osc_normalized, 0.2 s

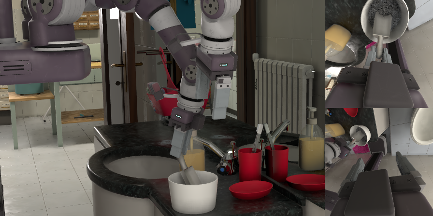R 361 -383 1183, 0 28 -96, 0 -96 -28, 94. L 364 -142 1018, -19 20 -96, -74 -67 1, 21. Camera -69 -1475 1377, 28 95 -17, 96 -29 -3

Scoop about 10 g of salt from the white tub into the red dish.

[0.002, -0.002, -0.001, 0.000, 0.000, 0.000, -1.00, 0.031, -0.038, 0.061, -0.041, -0.053, 0.000, 0.99]
